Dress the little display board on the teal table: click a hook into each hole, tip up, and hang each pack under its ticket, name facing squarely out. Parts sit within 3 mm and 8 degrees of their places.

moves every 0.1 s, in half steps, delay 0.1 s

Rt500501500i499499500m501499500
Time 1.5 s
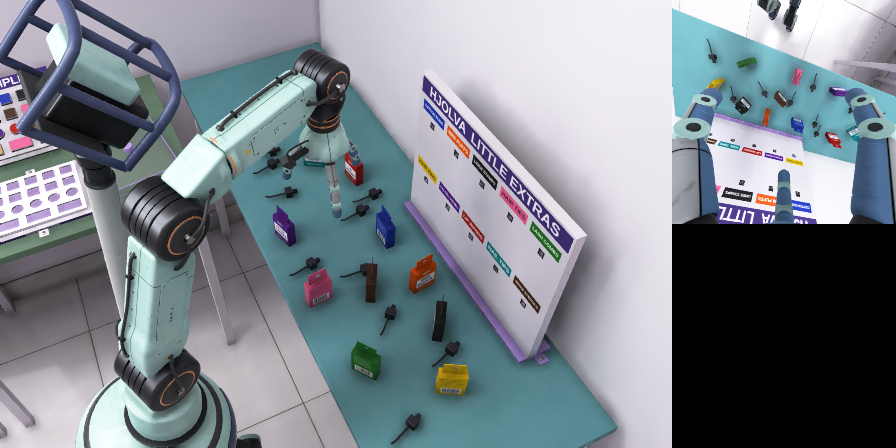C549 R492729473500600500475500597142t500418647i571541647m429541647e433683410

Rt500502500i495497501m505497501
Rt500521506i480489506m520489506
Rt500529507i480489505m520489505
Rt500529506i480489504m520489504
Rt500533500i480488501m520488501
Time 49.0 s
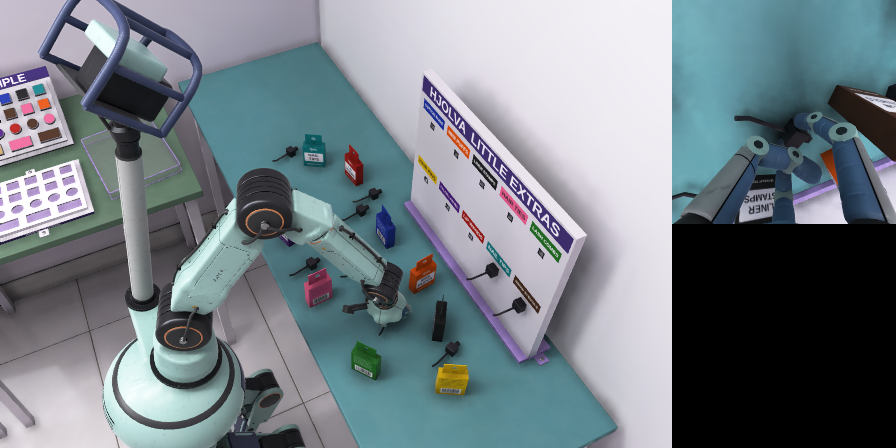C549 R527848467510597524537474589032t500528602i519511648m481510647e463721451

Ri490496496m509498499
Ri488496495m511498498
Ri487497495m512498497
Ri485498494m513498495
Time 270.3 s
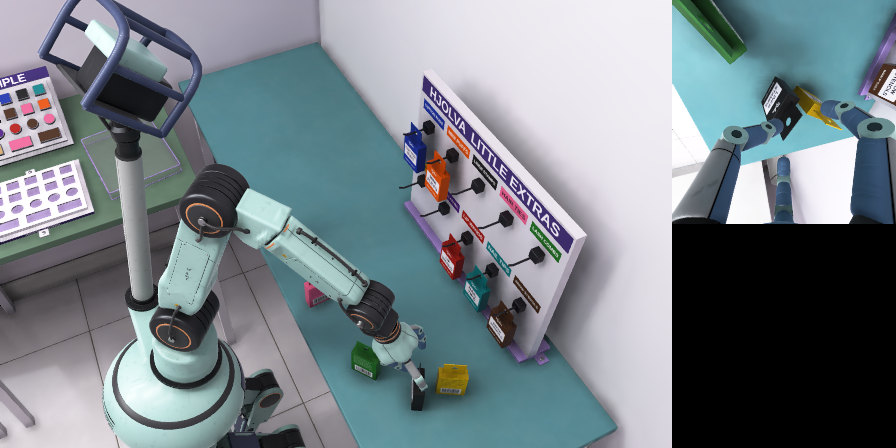C549 R534817417535594498594465494063t500490647i547527647m453527647e443711444

hold
R500500500
hold
hold
hold
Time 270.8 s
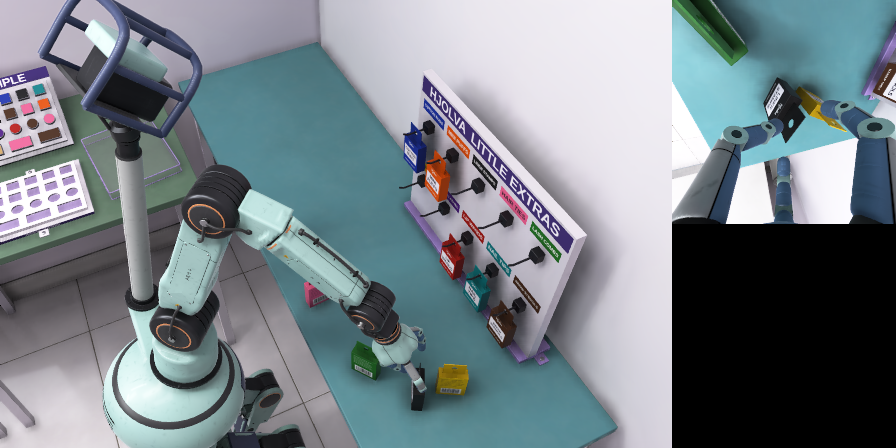C549 R534818417534594498594466493063t500490647i547527647m453527647e444711444

R502512500
R502524498
R502534498
R502538498
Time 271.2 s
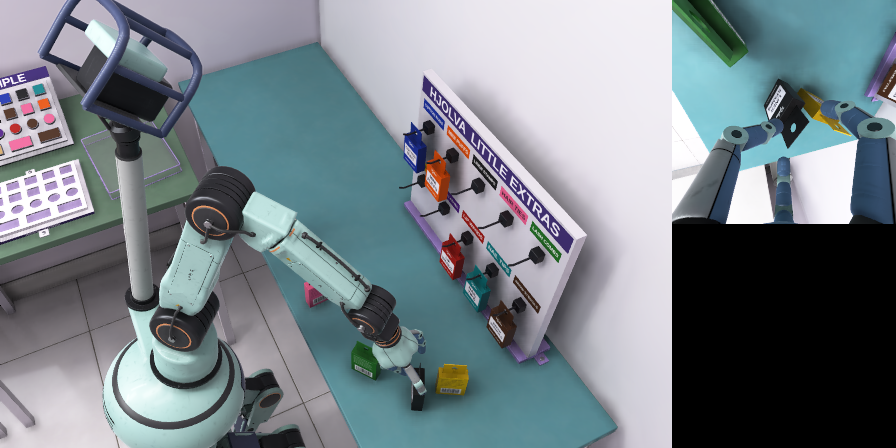C549 R534822417534594498594466493063t500490647i547527647m453527647e446711443

R502538498
R500536498
R500536500
R500534500
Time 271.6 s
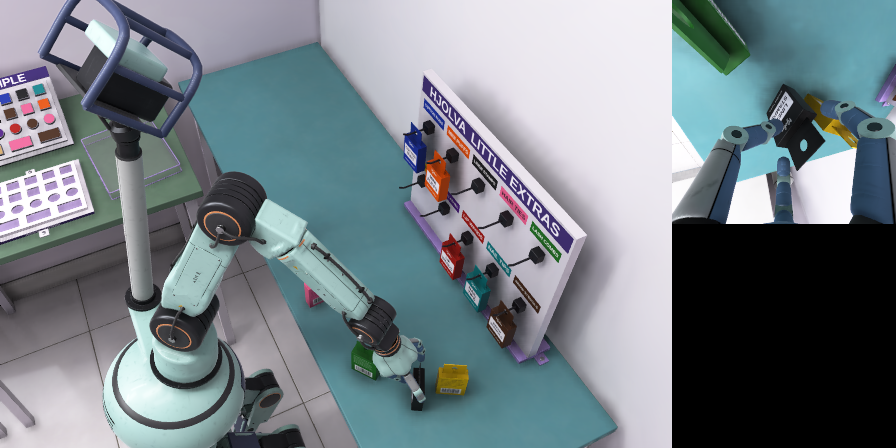C549 R534830417534594498594466493063t500490647i547527647m453527647e451713442

R500526500
R500516500
R500508500
hold
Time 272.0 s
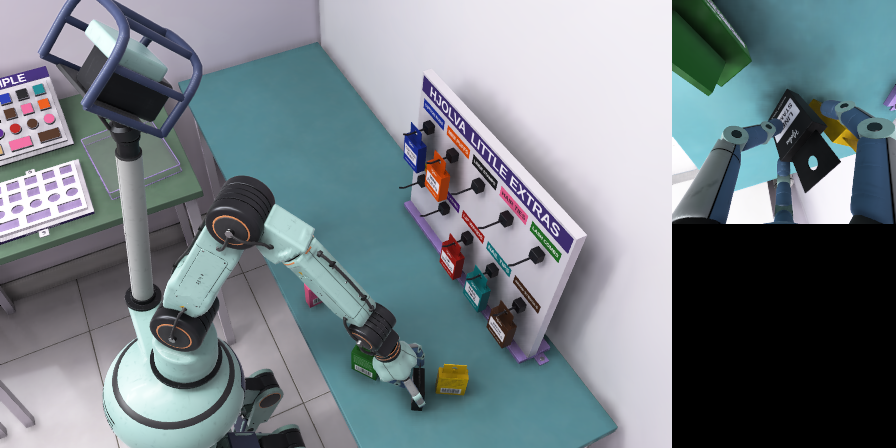C549 R534835417534594498594466493063t500490647i547527647m453527647e454715441

hold
hold
Ri484491500m516491500
hold
Ri486493500
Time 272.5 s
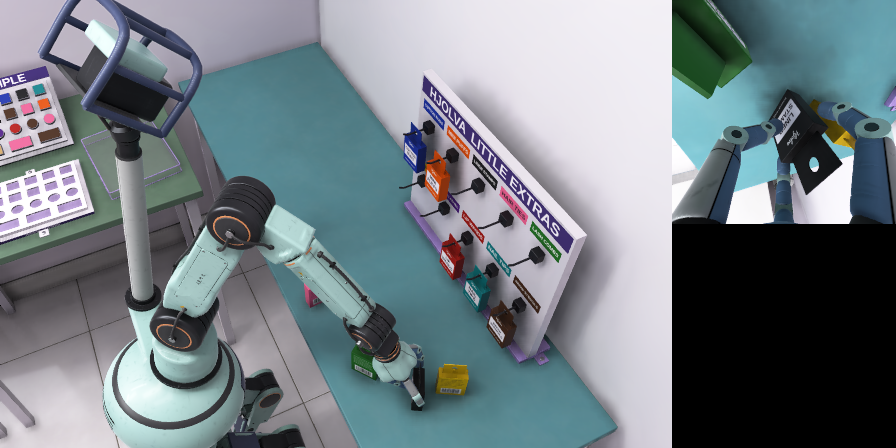C549 R534835417534594498594466493052t500490647i541523647m460523647e454715441

Ri487494499m512495499
Ri484494498m515495498
hold
Ri485496498m515496498
hold
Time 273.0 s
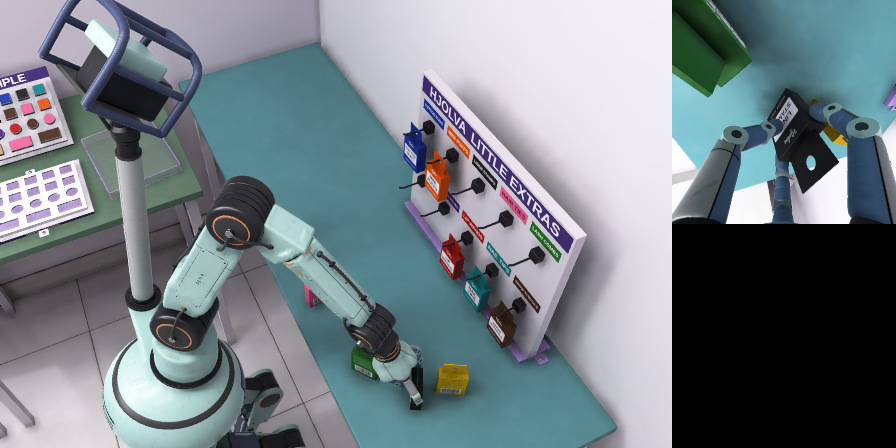C549 R535835417534594498594466493047t500490647i538518647m462519647e454715441

Ri485497498
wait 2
R501492504500496500500
R501478510500492500500
R506458529500488500500
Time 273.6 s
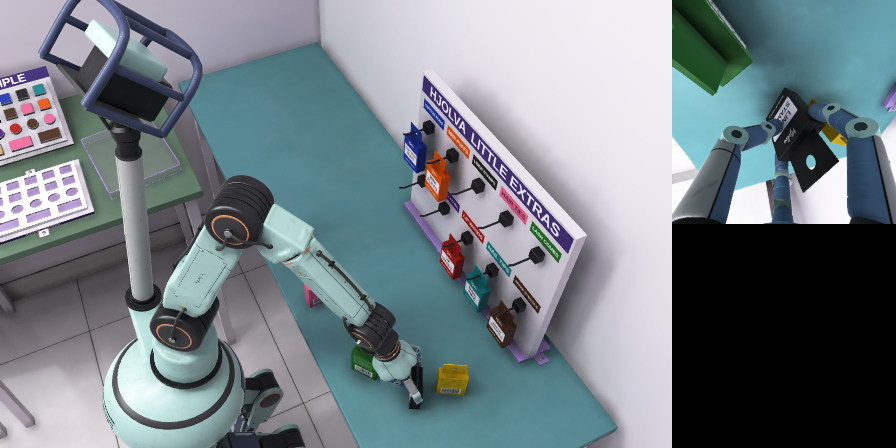C549 R535833417534594499594466495046t500490647i538518648m462518648e454715441

R510440553500482500500
R515426573500480500500
R517418586500480500500
R518414594500482500500
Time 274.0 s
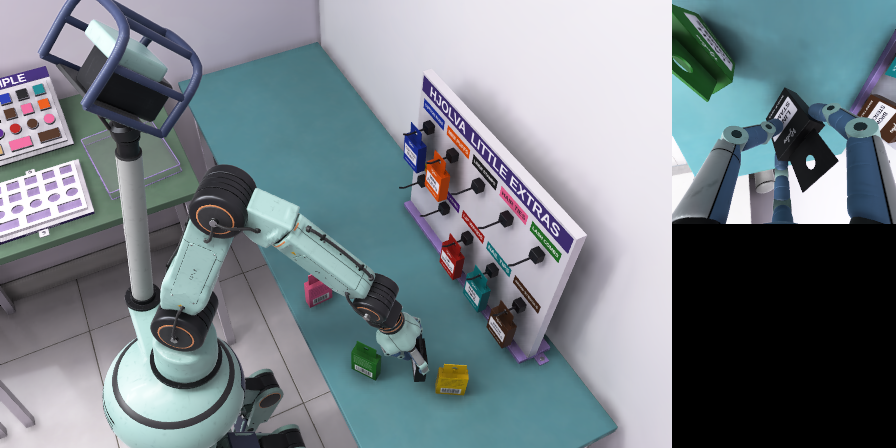C549 R537820430534594502594466507046t500490647i538518648m462518648e447712445

R519414598500482500500
R521416598500482500500
R521418598502482500500
R521418598502482500500
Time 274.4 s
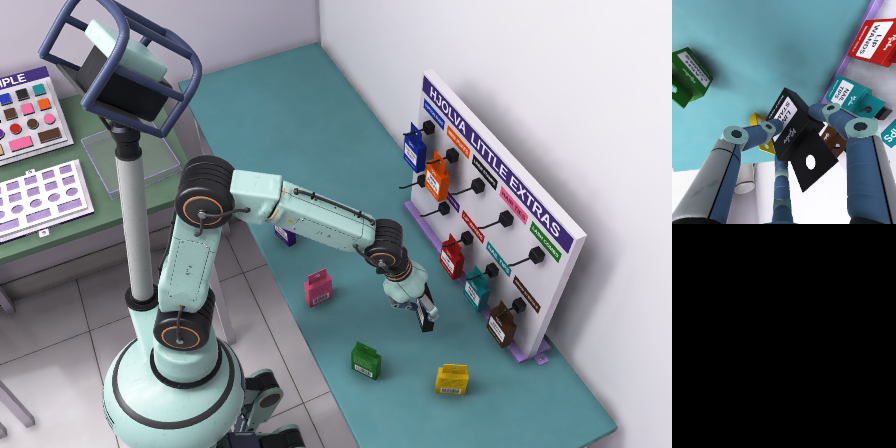C549 R541804448534594505592466518046t500490647i538518648m462518648e439709448

R521420598502482500500
R521422600502482502500
R521424602502482502500
R522430596502484500500
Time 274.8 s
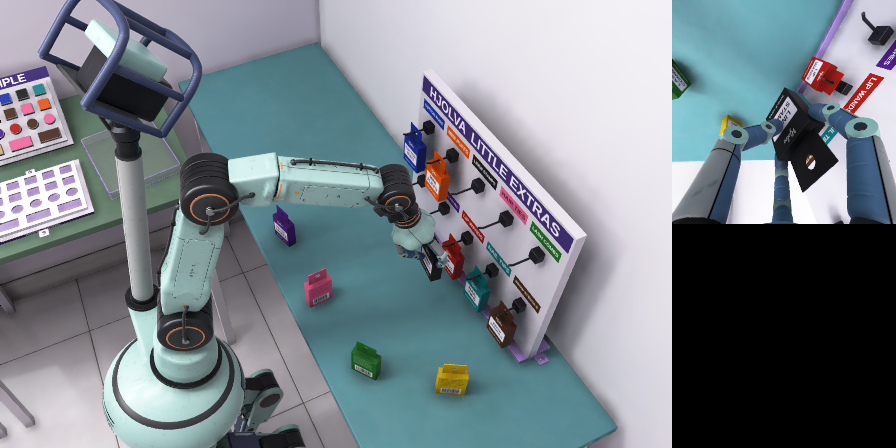C549 R545786470532594510589466530046t500490647i538518648m462518648e440710450

R523436586500484498500
R523456563500488500500
R522478537502494500500
R513492516
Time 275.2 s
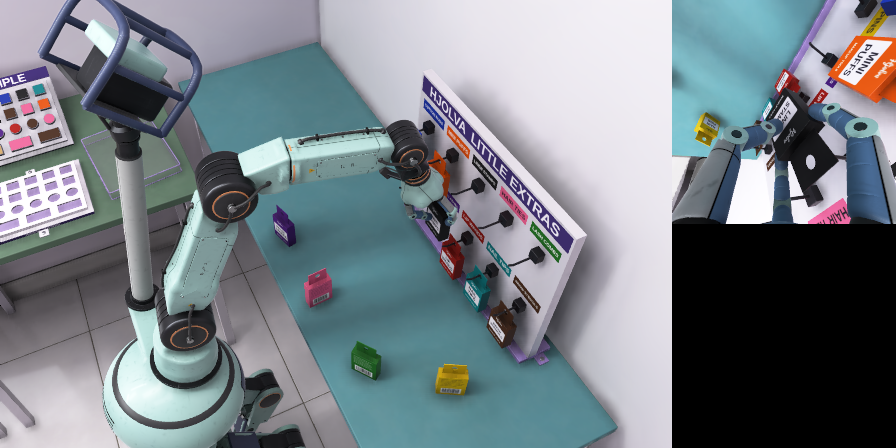C549 R550772489531594513585467540046t500490647i538518648m462518648e447713454

hold
R500500500
hold
hold
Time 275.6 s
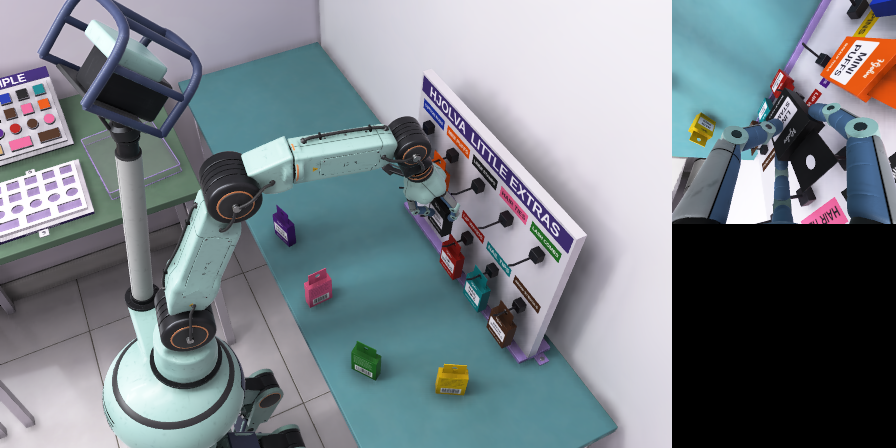C549 R551772491531594514585466540046t500490647i538518648m462518648e448714455

hold
hold
R508502503500498500500
R517504508
R522506509500498498500
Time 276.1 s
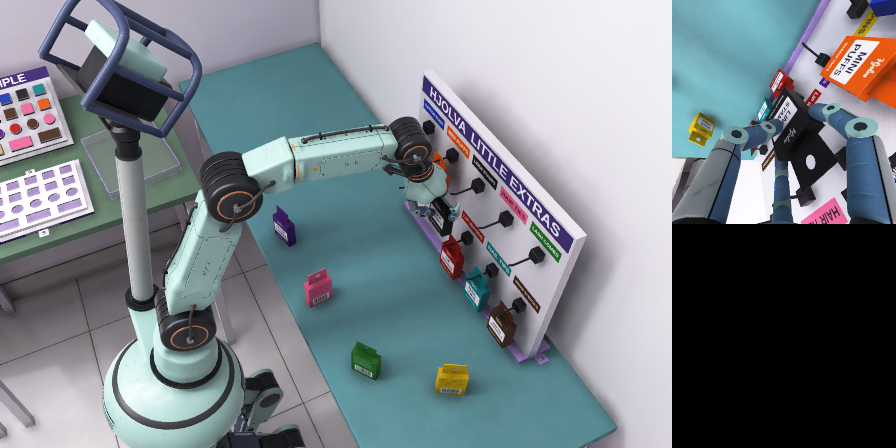C549 R552772491531594515585466540046t500490647i538518648m462518648e449714455

R524508511
R524508511
R524510511502500500500
R526506512
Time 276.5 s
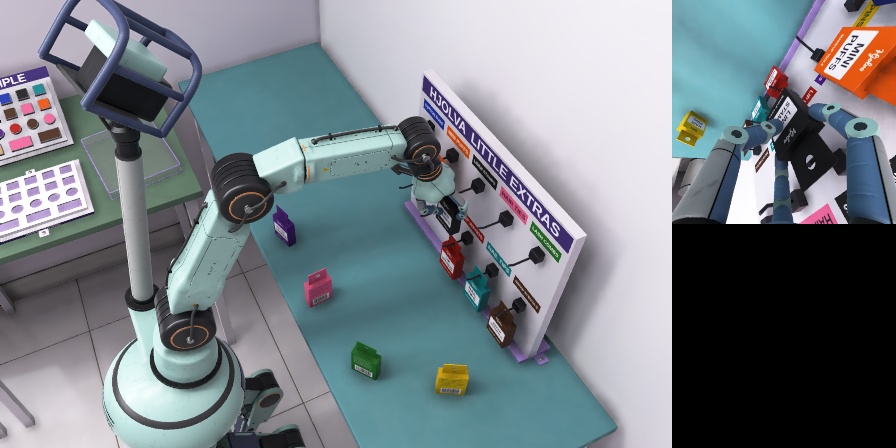C549 R557773493531594515584465541046t500490647i538518648m462518648e454716457

R526502512
R524502511
R520502509
R511504504
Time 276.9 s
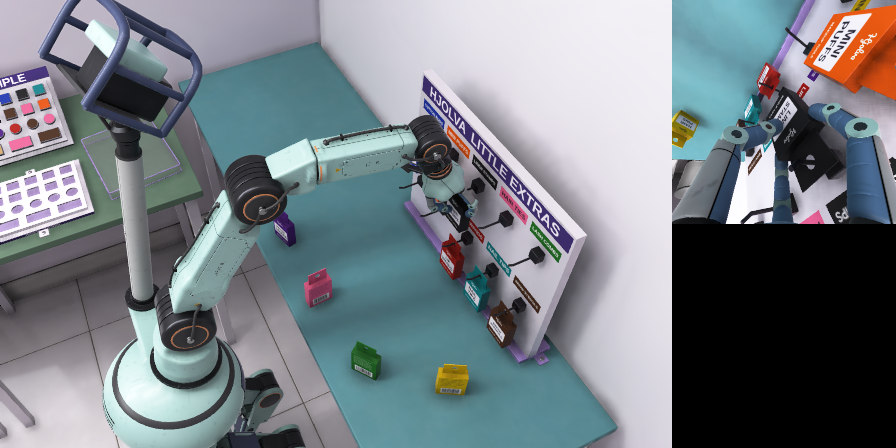C549 R562774495531594515584465541046t500490647i538518648m462518648e459720459

R504506501
hold
R500502500
hold
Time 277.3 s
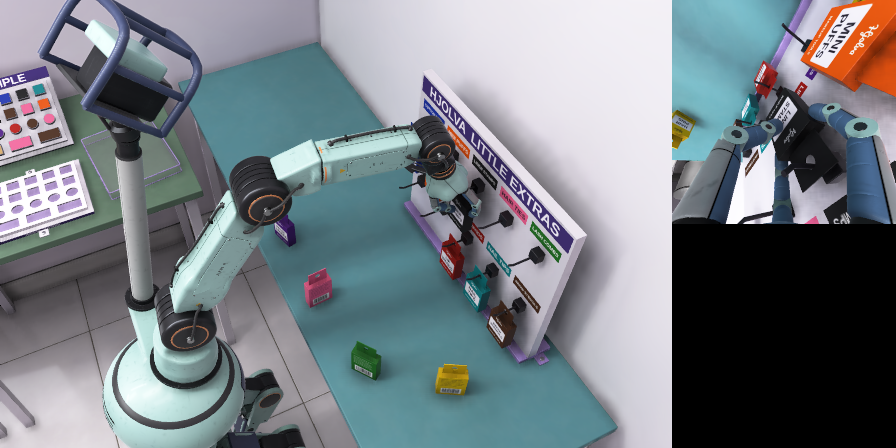C549 R564775496532594515584465541046t500490647i538518648m462518648e461721459

hold
R498500498
R496500499
hold
hold
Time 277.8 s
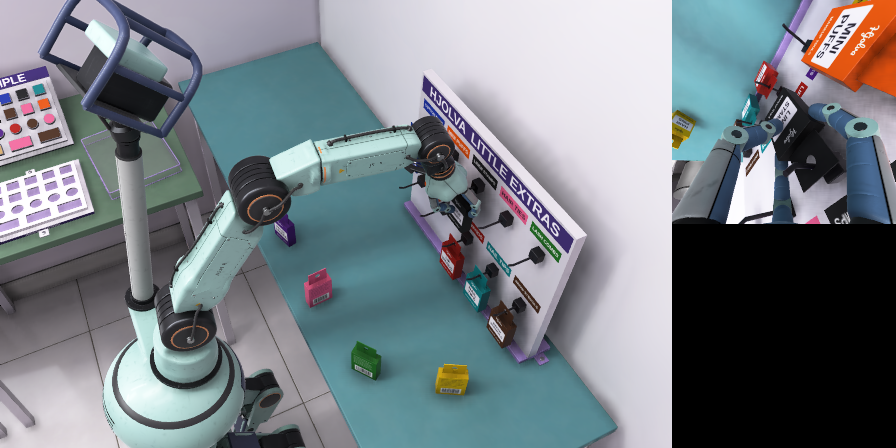C549 R563775496532594516584465541046t500490647i538518648m462518648e460720459

hold
Ri514508500m485509500
Ri518511499m481511499
Ri519511499m481511499
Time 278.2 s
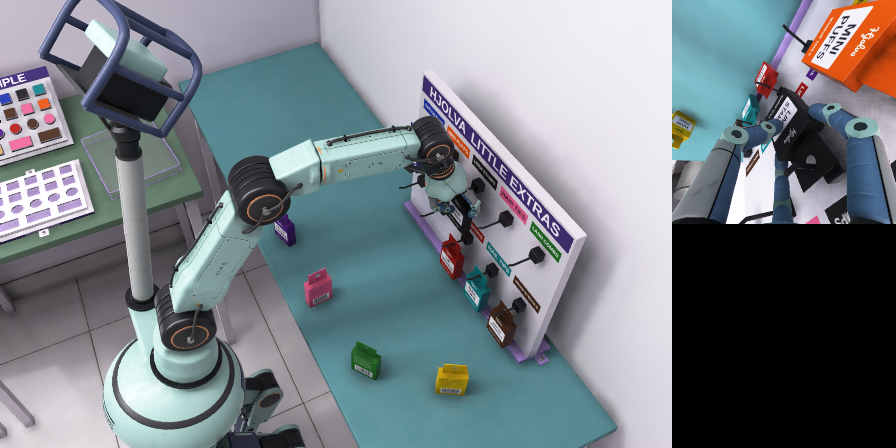C549 R563775496532594516584465541048t500490647i539519648m460519648e460720459

Ri508505498m493505498
Ri497500499m504500499
Ri493498500m508498500
Ri494499500m507498500
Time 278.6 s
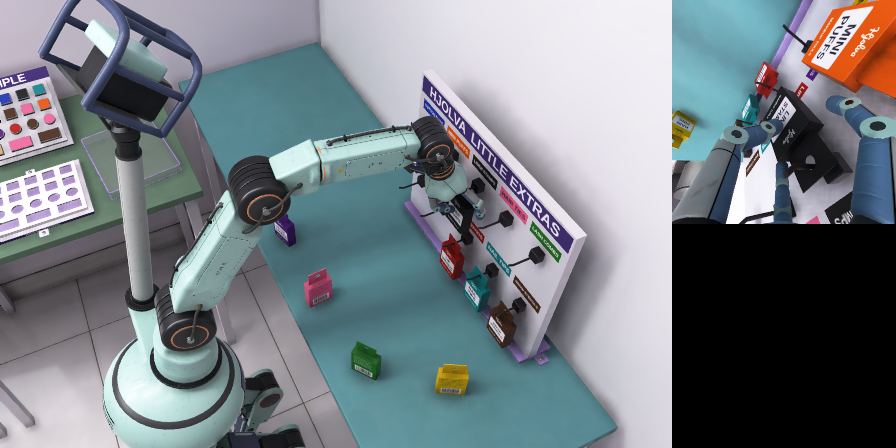C549 R563775496532594515584465541071t500490647i553528647m446529647e460720459

Rm504499500
hold
hold
R487500494500502500500
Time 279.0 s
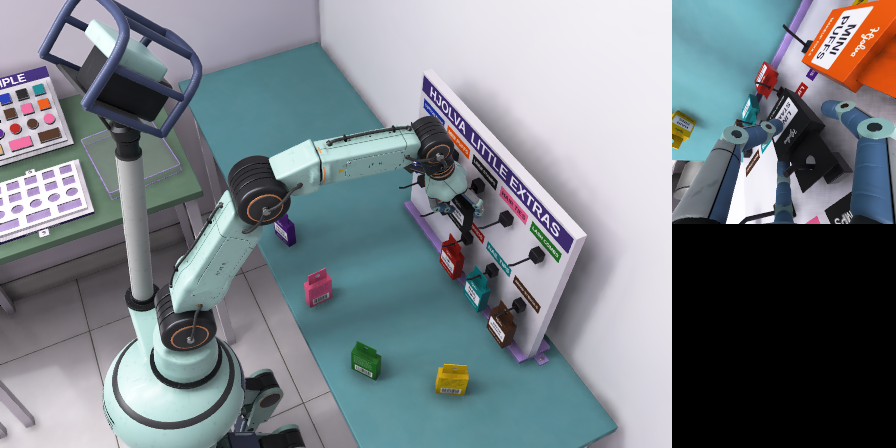C549 R563775496532594515584465541064t500490647i548527647m452527647e460720459

R474498488500504500500
R463494481500510500500
R458496476500520500500
R451506469500534498500
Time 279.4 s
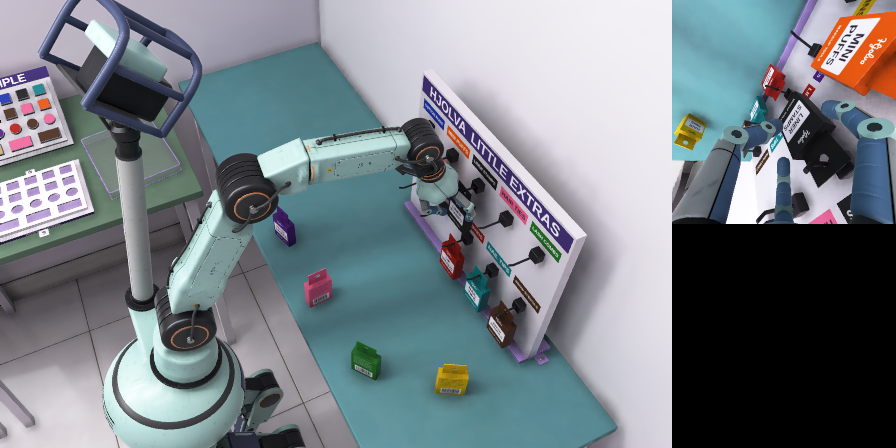C549 R557775493533594514586465536064t500490647i548527647m452527647e455717457

R446514462500546498500
R444524452500558498500
R447536445500564498500
R451546441500566498500
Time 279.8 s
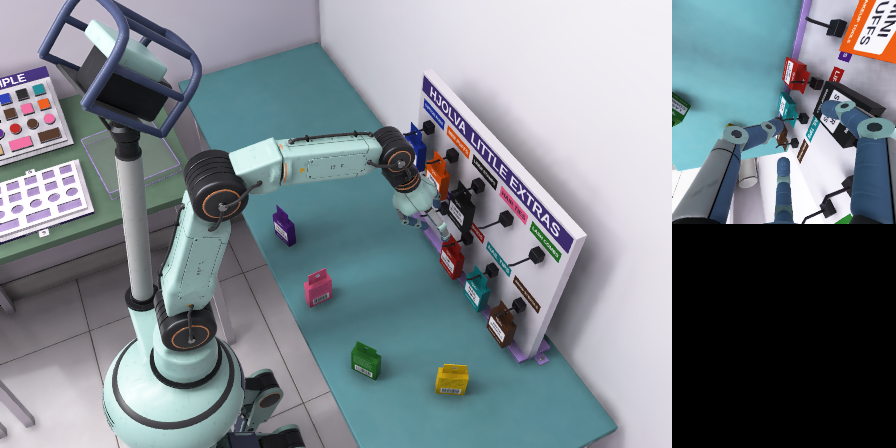C549 R546779483537593501593463502064t500490647i548527647m452527647e442711454

R452548438500564498500
R454552438498564500500
R456556436498566500500
R458556435498566498500
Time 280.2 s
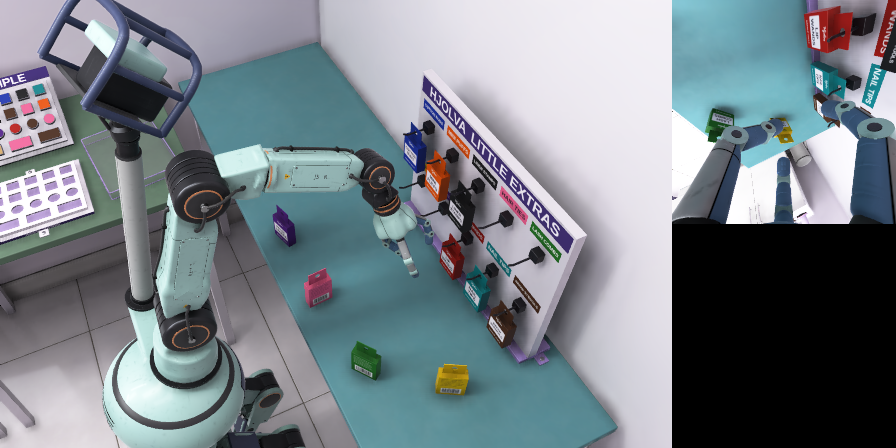C549 R536790469535592483583461459064t500490647i548527647m452527647e435709451

R456558436498568498500
R458556437498566498500
R461556439496566499500
R464552445496564501500
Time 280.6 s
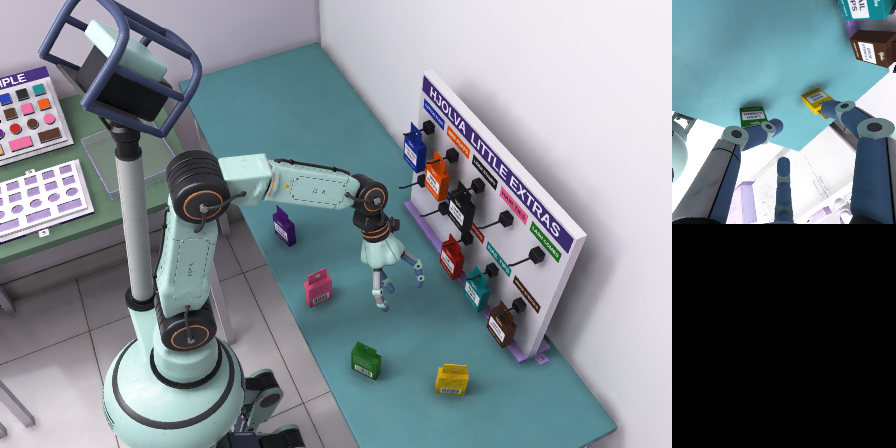C549 R526802455524591467553459425064t500490647i548527647m452527647e435709451

R466550448498566500500
R473544453498566498500
R476538461496564501500
R482530472496564501500
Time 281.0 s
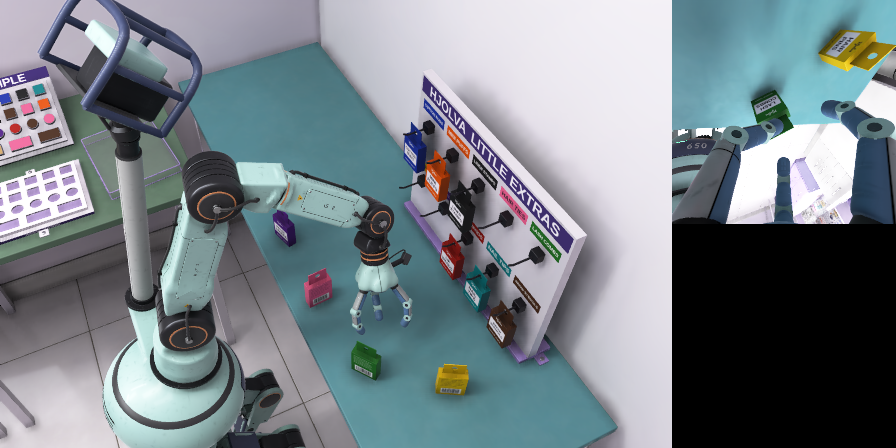C549 R519812444506591458511458410064t500490647i548527647m452527647e441710452

R489526479496564501500
R494520485496562501500
R498516488496558501500
R499512496498542500500
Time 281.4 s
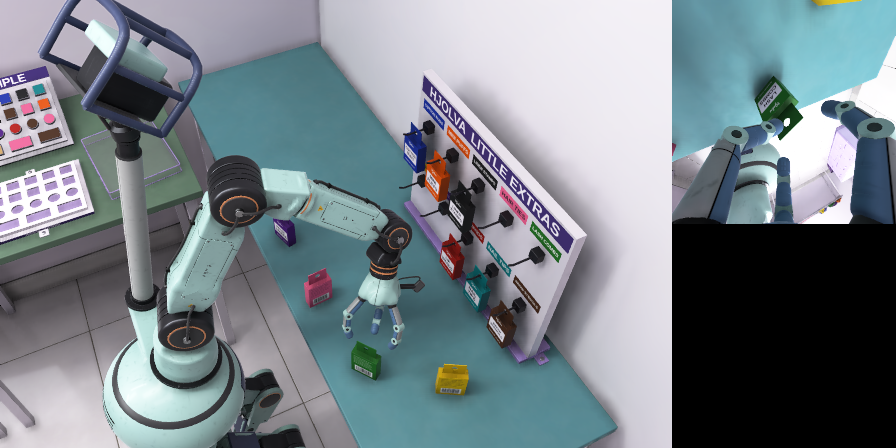C549 R516817439485589458469455416064t500490647i548527647m452527647e451714453

R500510498500528500500
R500504500
hold
R500500502500500500500
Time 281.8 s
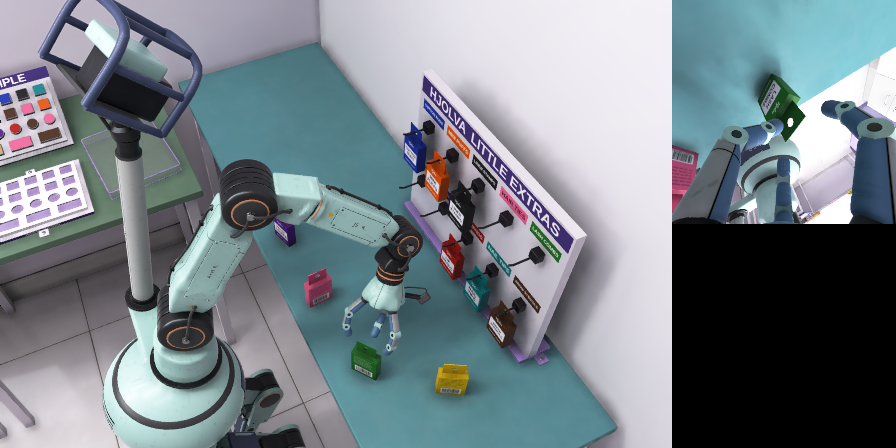C549 R516819439478589461455455423064t500490647i548527647m452527647e456717453

R500500500
hold
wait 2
R500512500
R498524498
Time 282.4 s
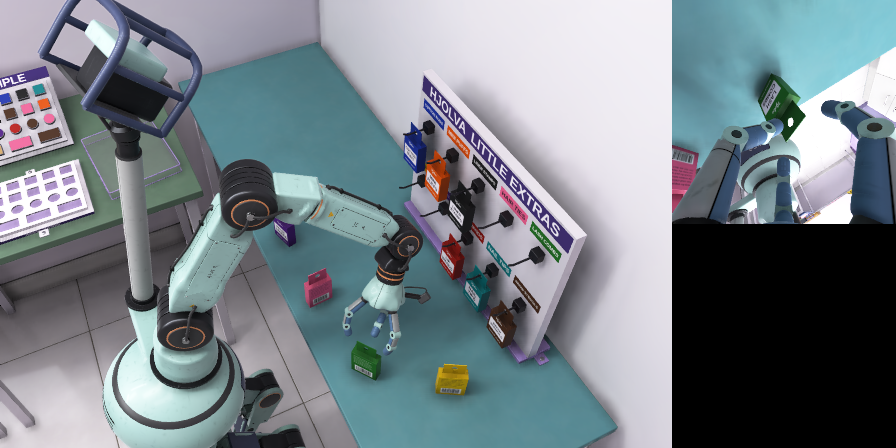C549 R516819439478589461455455423064t500490647i548527647m452527647e456717453

R497534496
R497540496500498500500
R499540496
R500536498
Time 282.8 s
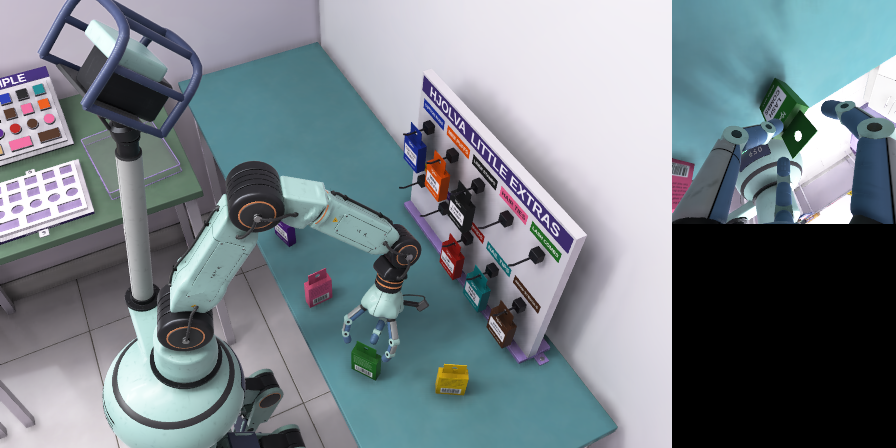C549 R515827438478589461456455423064t500490647i548527647m452527647e459719454

R500536500
R498534500
R500526500500500500500
R500518500
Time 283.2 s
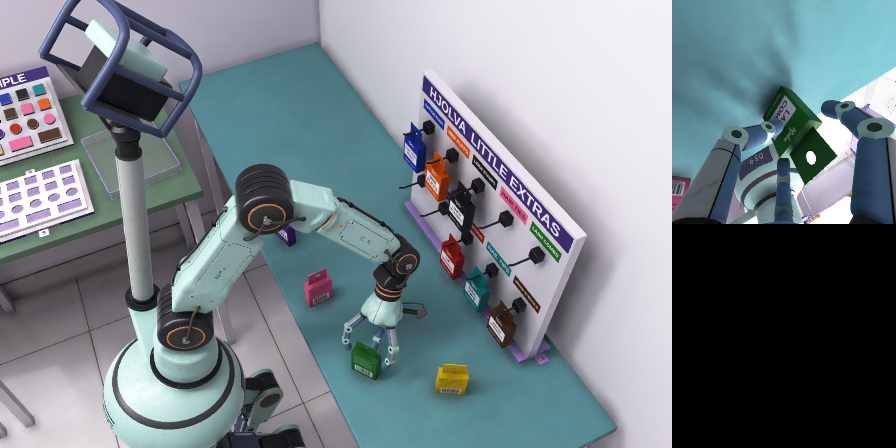C549 R515834438478589461456455422064t500490647i548527647m452527647e463721454

hold
R500502500
hold
hold
Ri484491500m516491500
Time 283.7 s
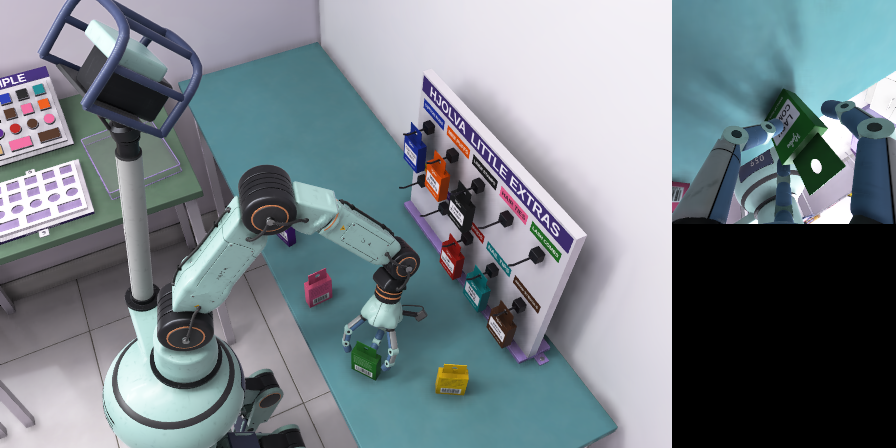C549 R515836438478589461456455423064t500490647i548527647m452527647e464722454

hold
Ri486492500m514493500
Ri487494499m512495499
Ri483493497m516494498
hold
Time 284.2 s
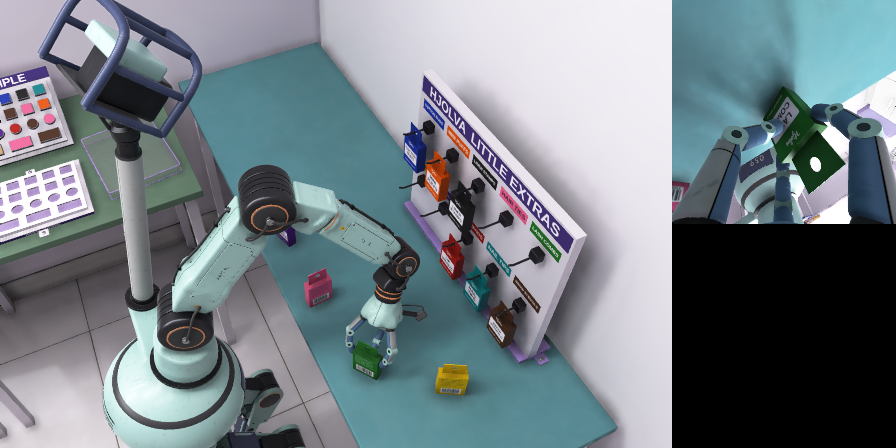C549 R515836438478589460456455423048t500490647i538520648m462520647e464722454

Ri484495497
Rm516496498
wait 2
R500494500500496500500
R502484500500490500500
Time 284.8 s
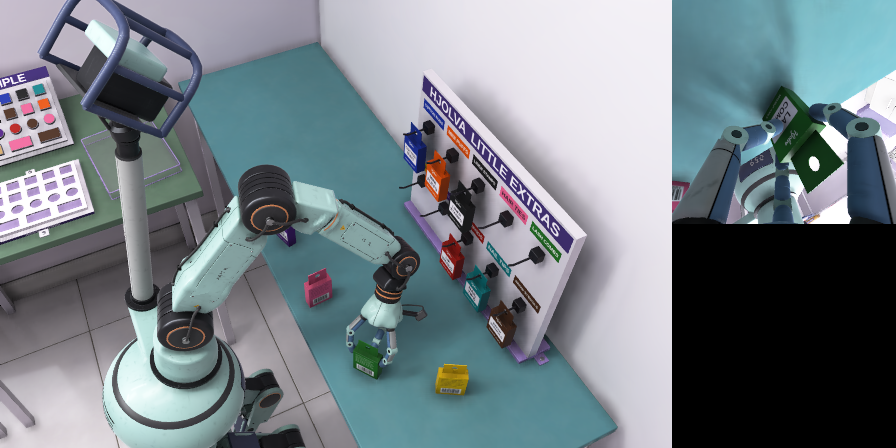C549 R515836438478589460456454422047t500490647i538518647m462518648e464722454

R506472501500476500500
R514462502500462500500
R529448502500448500500
R543436502500438500500
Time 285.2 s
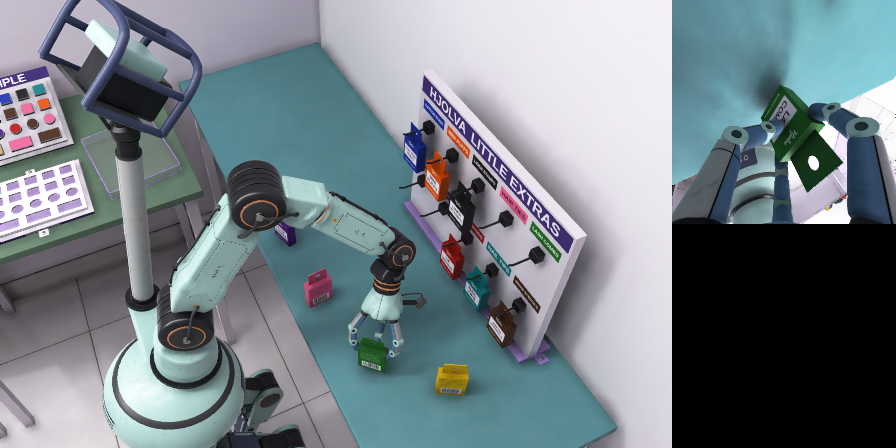C549 R517830438485589457470454416046t500490647i538518647m462518648e459719454

R559422501500434500500
R571414502500432500500
R577412503500432500500
R581412502500434500500
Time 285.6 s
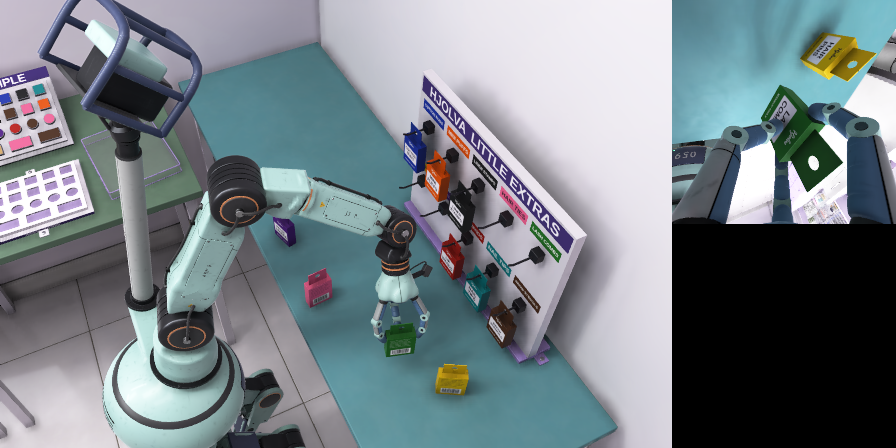C549 R532811439509589456518455413046t500490647i538518647m462518648e451714453

R585410502500432498500
R585414500500432498500
R581418500500434500500
R581422500500432500500
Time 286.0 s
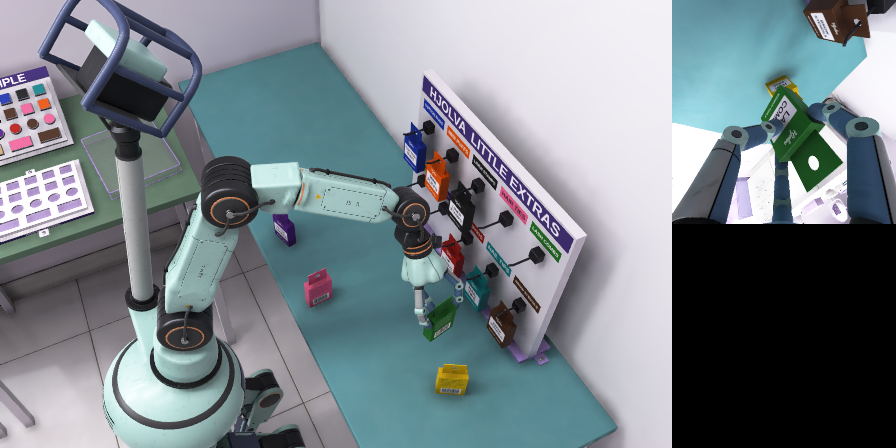C549 R551792439529589465558455432046t500490647i538517647m462518648e448713451

R573430501500432498500
R563440501500434498500
R553452500500434498500
R544462500500434498500
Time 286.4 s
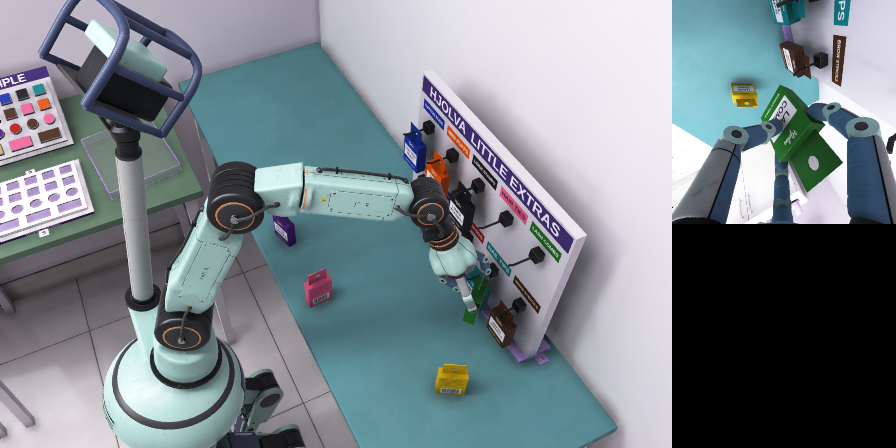C549 R566778440542589484583455468046t500490647i538517647m462518648e452714449

R534472499500432500500
R528480500500432500500
R522488501500434498500
R516494502500438498500
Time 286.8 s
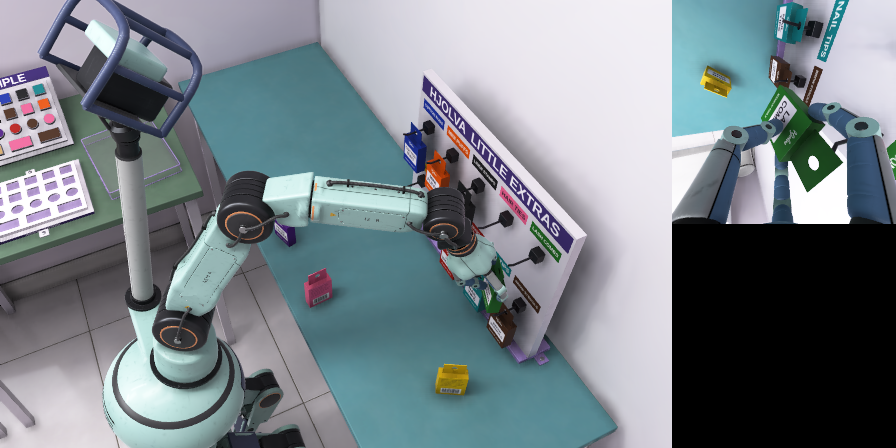C549 R573772441544589506589455512046t500490647i538517647m462518648e457717446

R510498502500454500500
R506498501500470500500
R502500502500484500500
R500500500
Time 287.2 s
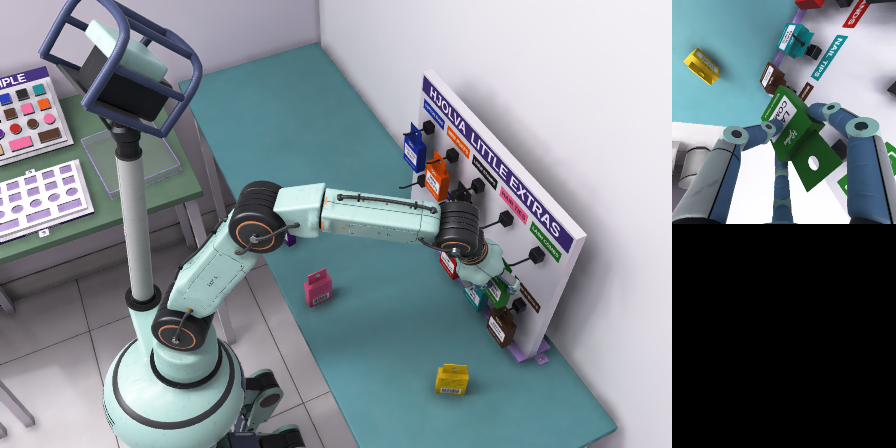C549 R575772441541589519581455538046t500490647i538517647m462518648e463720442

hold
hold
hold
R507504503500502498500
R513508508499502496500
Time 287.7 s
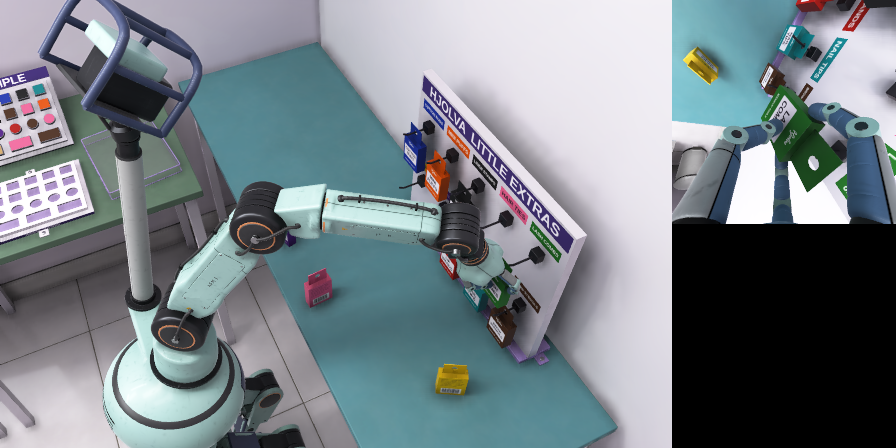C549 R575772441541589519581455538046t500490647i538517647m462518648e463720442

R518512510499502496500
R522512509499502496500
R522510511
R524508511500500498500
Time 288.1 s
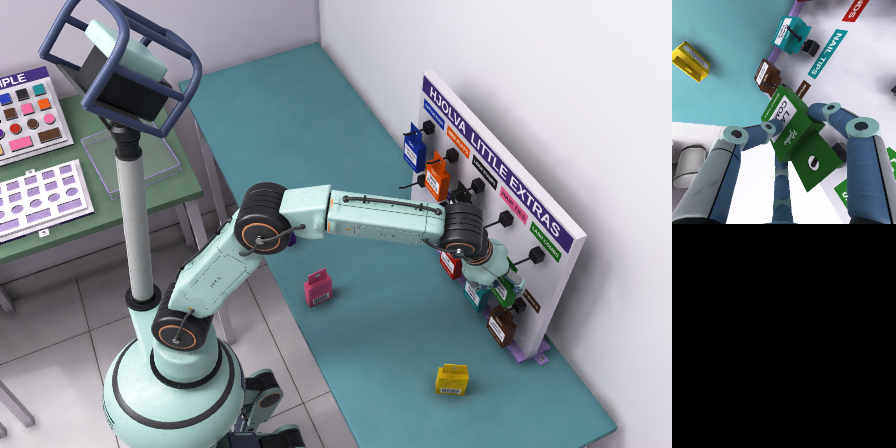C549 R579774443543588518580453537046t500490647i538517647m462518648e465721443

R524506511
R524502511
R522500511
R520500509
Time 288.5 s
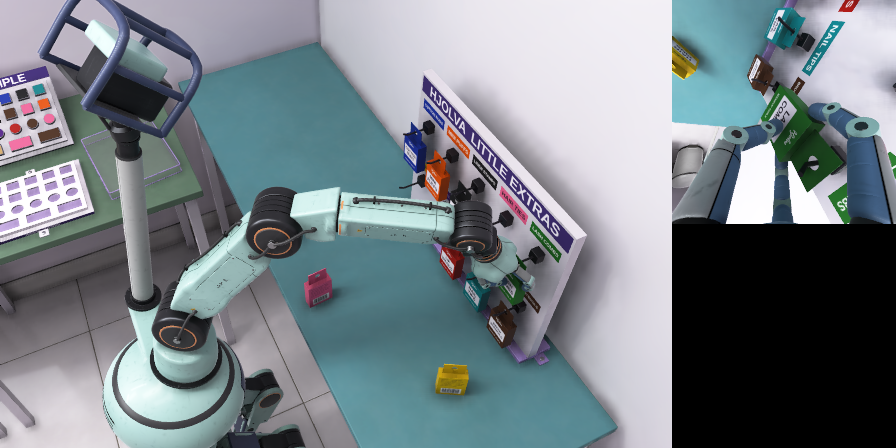C549 R585775446544588518580452538046t500490647i538517647m462518648e469725443

R511506504
R504508501
hold
hold
